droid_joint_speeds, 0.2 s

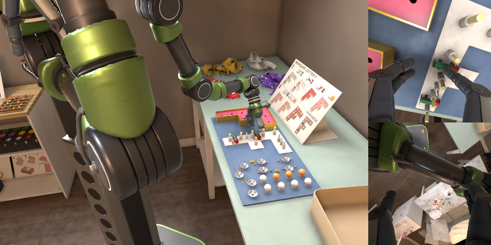R joints 29 79 128 20 115 -14, 233 -346 1599, 0 0 -100, 100 0 0, 126, tips 0 -75 146, 12 74 147, -12 74 147. L joints 65 14 64 37 -93 67, 322 584 848, 0 1 -100, 71 -70 -1, 54, tips 0 36 144, 12 -36 147, -12 -35 146. Torso joints 792. Base. Camera 625 -626 1736, -42 71 -56, 89 45 -9

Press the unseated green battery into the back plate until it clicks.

[0.00, 0.00, -0.01, 0.00, 0.01, 0.01, 0.00, 0.000, 0.000, 0.000, 0.000, 0.000, 0.000, 0.000, 0.000, 0.000, -0.01, -0.02, 0.08, 0.00, -0.05, 0.04, 0.57, 0.000, 0.000, 0.000, 0.000, 0.000, 0.000, 0.000, 0.000, 0.000, -0.001, 0.000, 0.000, 0.00]
